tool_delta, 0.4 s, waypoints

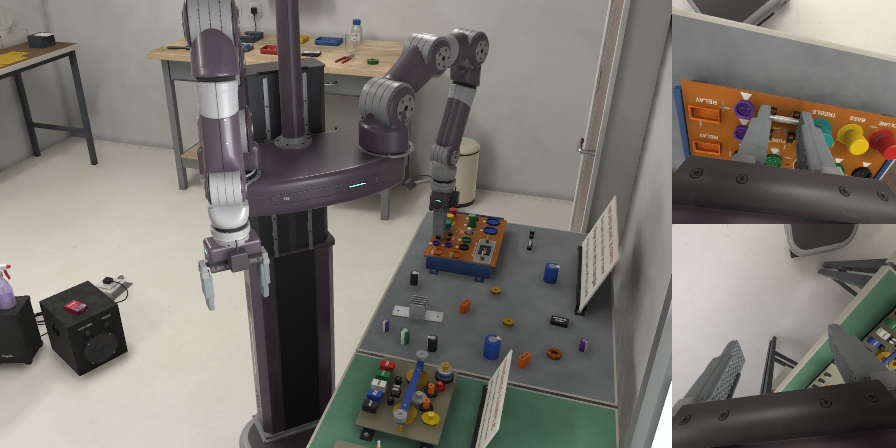R -196 693 1010, 0 100 0, 91 0 40, 94. L 277 875 1593, 0 100 0, 33 0 94, 31. Base. Camera 938, -1 47 88, 100 1 0

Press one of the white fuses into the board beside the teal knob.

R500499500 L500500510500500500469 B500500500
